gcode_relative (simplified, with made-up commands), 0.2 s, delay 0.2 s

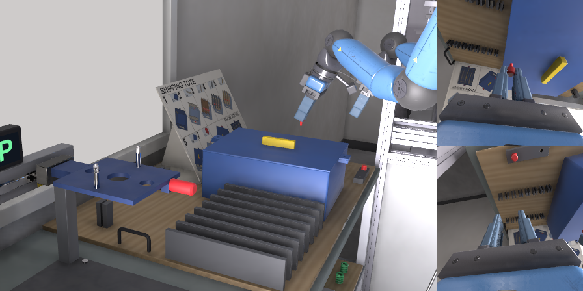R 522 -200 202, 36 11 -93, -31 95 -1, 32. L 578 21 213, 36 12 -92, -32 95 0, 15. Base. Camera -178 1218 549, 64 -71 -30, -74 -67 3

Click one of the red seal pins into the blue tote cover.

T1 G91 G1 X-20.0 Y5.5 Z-47.2 A-2.4 B7.7 C0.3 S31.8
T2 G91 G1 X41.2 Y44.3 Z-0.5 A0.0 B0.0 C0.0 S0.4
